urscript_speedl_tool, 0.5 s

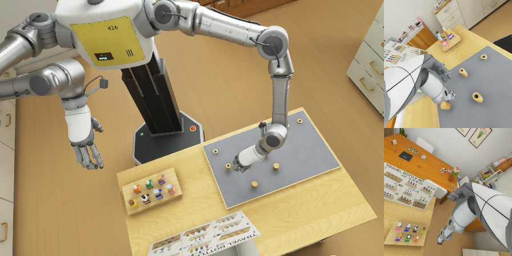R -374 706 370, 0 100 0, 5 0 -100, 104, tips 9 -10 133, 25 112 135, 7 113 135, -11 113 131. L 81 1142 465, -1 100 0, 94 1 35, 34, tips 14 -25 134, 26 -75 135, 7 -75 135, -11 -43 71. Base. Camera 1253, -11 86 50, 99 13 0

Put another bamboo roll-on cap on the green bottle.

speedl(in_tool([0.000, 0.000, 0.000, 0.00, 0.00, 0.00]), a=5) # right
rq_move(0) # right
set_thumb([0.000, 0.000, 0.000]) # right
set_index([0.000, 0.000, 0.000]) # right
set_middle([0.000, 0.000, 0.000]) # right
set_ring([0.000, 0.000, 0.000]) # right
speedl(in_tool([-0.061, 0.205, 0.028, 0.00, 0.01, -0.63]), a=5) # left
rq_move(172) # left
set_thumb([0.000, 0.000, 0.000]) # left
set_index([0.000, 0.000, 0.000]) # left
set_middle([0.000, 0.000, 0.000]) # left
set_ring([0.000, 0.000, 0.000]) # left
set_base([0.000, 0.000, 0.000])
